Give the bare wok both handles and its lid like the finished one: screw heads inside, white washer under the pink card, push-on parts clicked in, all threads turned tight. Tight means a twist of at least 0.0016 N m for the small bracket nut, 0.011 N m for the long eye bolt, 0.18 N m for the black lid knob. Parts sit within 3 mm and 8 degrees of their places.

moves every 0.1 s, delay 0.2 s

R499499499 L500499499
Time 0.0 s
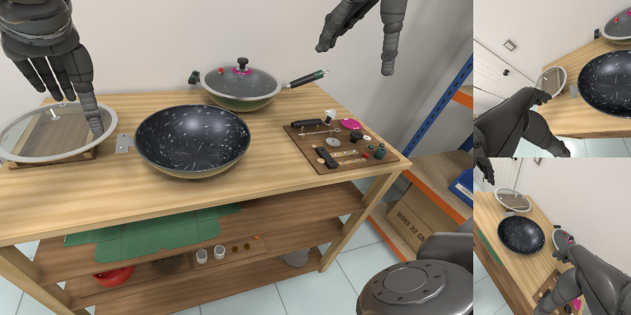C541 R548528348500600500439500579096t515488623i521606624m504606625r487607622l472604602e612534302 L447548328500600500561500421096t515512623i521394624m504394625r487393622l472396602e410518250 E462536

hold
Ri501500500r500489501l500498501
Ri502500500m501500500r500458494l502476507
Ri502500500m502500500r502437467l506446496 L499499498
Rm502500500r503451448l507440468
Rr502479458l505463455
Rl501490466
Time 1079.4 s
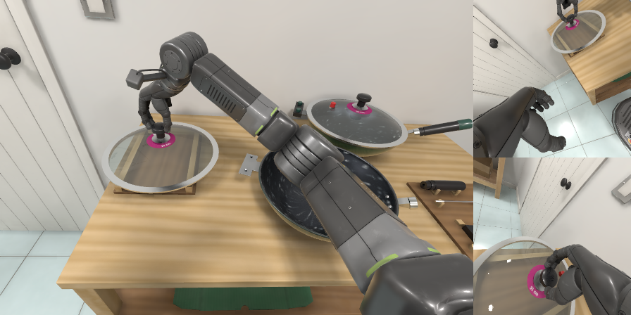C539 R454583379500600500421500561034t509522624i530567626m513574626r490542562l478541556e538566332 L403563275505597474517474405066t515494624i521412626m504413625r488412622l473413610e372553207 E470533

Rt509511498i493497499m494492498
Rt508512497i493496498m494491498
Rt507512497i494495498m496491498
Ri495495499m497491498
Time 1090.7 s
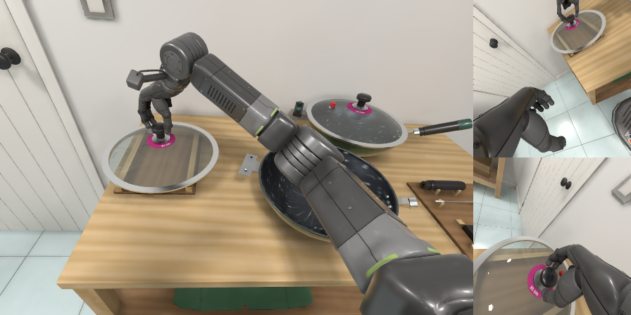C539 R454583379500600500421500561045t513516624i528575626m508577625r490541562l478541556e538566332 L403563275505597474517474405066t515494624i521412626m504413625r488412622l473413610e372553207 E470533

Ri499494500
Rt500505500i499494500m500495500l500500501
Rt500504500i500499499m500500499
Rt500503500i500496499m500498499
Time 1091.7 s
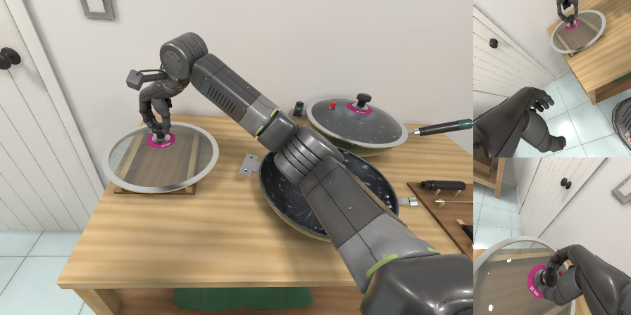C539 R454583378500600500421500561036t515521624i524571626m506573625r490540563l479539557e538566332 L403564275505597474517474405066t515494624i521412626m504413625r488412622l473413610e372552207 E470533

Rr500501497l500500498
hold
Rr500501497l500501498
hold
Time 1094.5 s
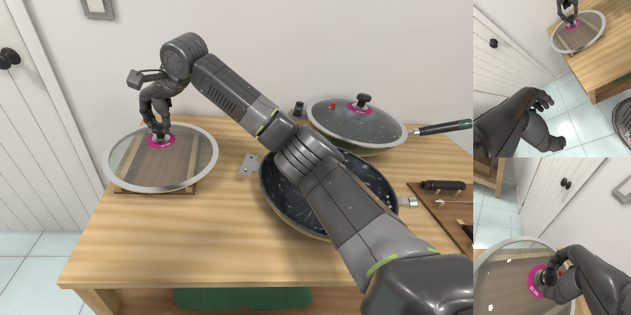C539 R454583379500600500421500561036t516522625i523572626m505572626r490541562l478541556e538566332 L403563275505597474517474405066t515494624i521412626m504413625r488412622l473413610e372553207 E470533

Rt504501500i497501500m497499500
Rt503498500i499504500m497502500
Rt503496500i500504500m497504500
Rt499496500i504503500m501504500
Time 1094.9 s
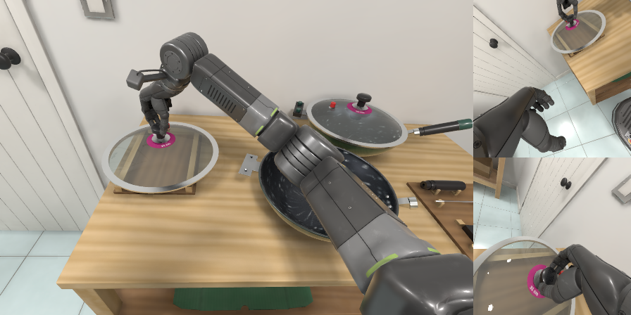C539 R454583378500600500421500561036t523522625i516574626m499570626r490541563l478541557e538566332 L403563275505597474517474405066t515494624i521412626m504413625r488412622l473413610e372553207 E470533

Rt492496500i509499500m508505500
R501499500t485497500i514495500m514505500
Rt484499500i513493500m514503500
Rt490503499i507494499m509500499
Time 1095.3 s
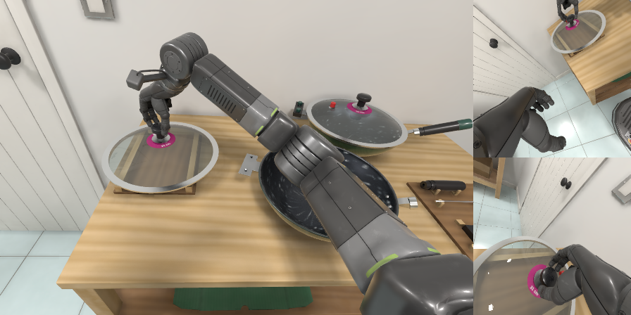C539 R454583378500600500421500561044t519517625i523577626m503576626r490541563l478541557e538566332 L403563275505597474517474405066t515494624i521412626m504413625r488412622l473413610e372553207 E470533

R501499499t497508499i501493499m503496499
Rt502513499i497493499m500492499
Rt503512498i496493499m499492499
Rt505510499i496496500
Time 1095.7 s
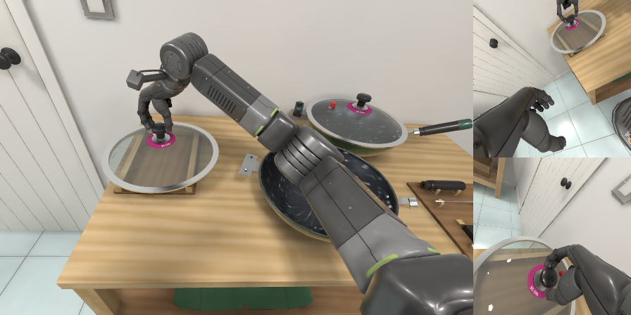C539 R454583379500600500421500561034t507522624i532567625m514574625r490541563l478541557e538566332 L403563275505597474517474405066t515494624i521412626m504413625r488412622l473413610e372553207 E470533

Rt506509499i496497500m497494499
Rt508509499i495498499m495494499
Rt509510498i494498499m494494499
Rt509511498i493498499m494493499
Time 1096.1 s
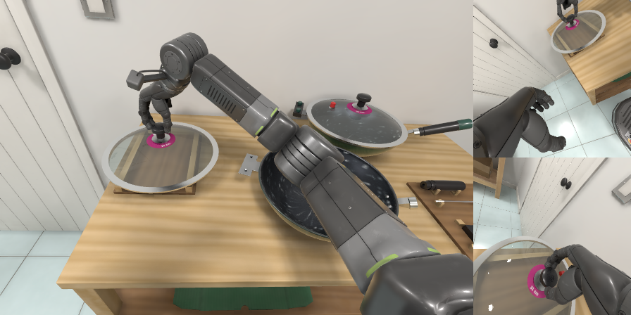C539 R454583379500600500421500561034t509522625i529568626m513573625r490541563l478541557e538566332 L403563275505597474517474405066t515494624i521412626m504413625r488412622l473413610e372553207 E470533

Rt508511498i493497499m494493499
Rt508512498i493497499m494492499
Ri494496499m495492498
Rt505512497
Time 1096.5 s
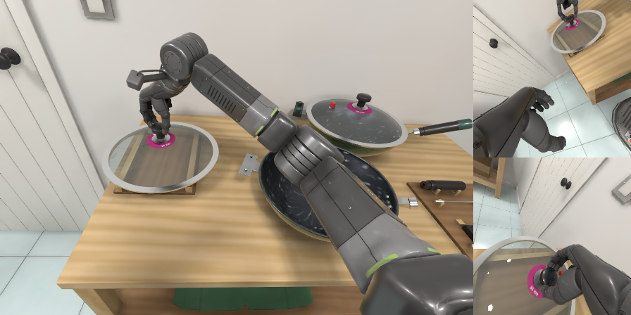C539 R454583379500600500421500561035t517521625i521572626m504571625r490541563l478541557e538566332 L403564275505597474517474405066t515494624i521412626m504413625r488412622l473413610e372553207 E470533

Rt504499500i498503500m497501500
Rt503496500i500505500m497504500
Rt501496500i502504500m499505500
Rt494496500i507501500m505506500
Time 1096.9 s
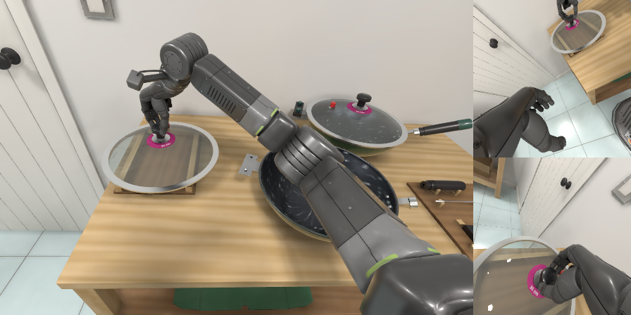C539 R454583379500600500421500561037t524521625i516576626m498571625r490541563l478541557e538566332 L403563275505597474517474405066t515494624i521412626m504413625r488412622l473413610e372553207 E470533

Rt487497500i512497500m512506500
Rt484498500i514494500m515504500
Rt488501500i510493500m512501500
Rt495506500i503493500m506497500
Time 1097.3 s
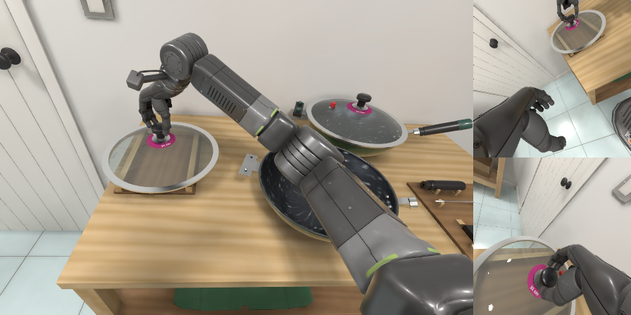C539 R454583379500600500421500561045t515517625i526575626m506578625r490541563l478541557e538566332 L403563275505597474517474405066t515494624i521412626m504413625r488412622l473413610e372553207 E470533

Rt500511499i497493499m501493499
Rt502513498i495493499m498491499
Rt505510499
Rt506510499i497496499m498494499
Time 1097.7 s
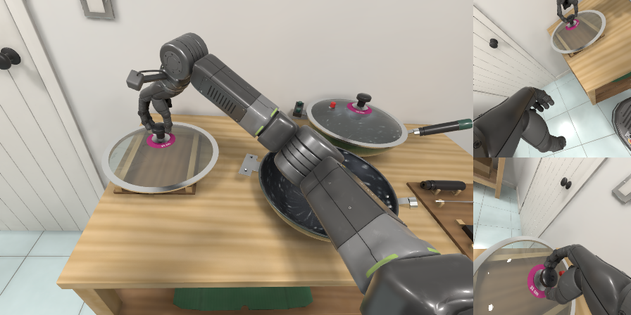C539 R454583378500600500421500561034t507522625i531567625m514574625r490541563l478541557e538566332 L403563275505597474517474405066t515494624i521412626m504413625r488412622l473413610e372553207 E470533

Rt507510499i496497499m496494499
Rt508510498i494498499m495494499
Rt509511498i493498499m493493499
Rt509511497i493497499m493493498
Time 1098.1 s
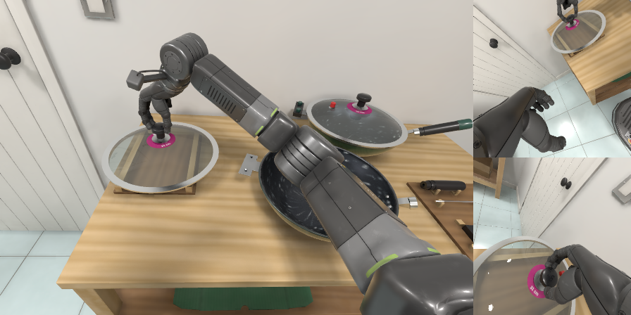C539 R454583379500600500421500561035t510521625i528569626m512573625r490541563l478541557e538566332 L403563275505597474517474405066t515494624i521412626m504413625r488412622l473413610e372553207 E470533

Rt508512497i493497499m494492498
Rt506512497i494496499m495492498
Rt505512498i495495499
Rt503500500i497501500m497500500
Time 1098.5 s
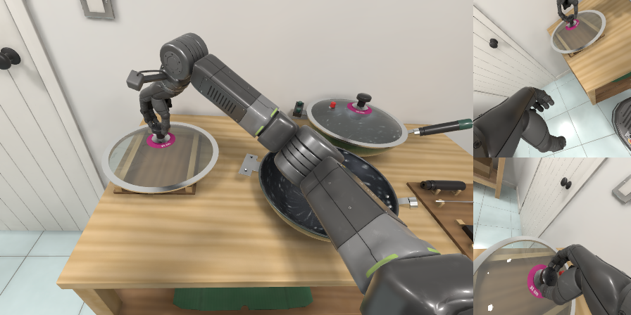C539 R454583379500600500421500561035t519522624i520573626m502571625r490541563l478541557e538566332 L403563275505596474517474405066t515494624i521412626m504413625r488412622l473413610e372552207 E470533

Rt503497500i499504500m497503500
Rt502496500i501505500m497504500
Rt497496500i505503500m502505500
Rt490496500i510499500m509506500
